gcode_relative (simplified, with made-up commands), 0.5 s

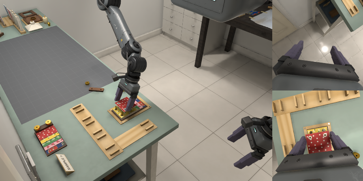R 300 -178 61, 44 0 -90, 0 -100 0, 81. L 199 347 173, 36 -32 -88, -69 -73 -1, 94. Base. Camera 730 524 830, -45 -62 -64, -80 60 -2

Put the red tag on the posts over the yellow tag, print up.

T1 G91 G1 X15.6 Y0.3 Z-1.3 A0.0 B0.0 C0.0 S73.0
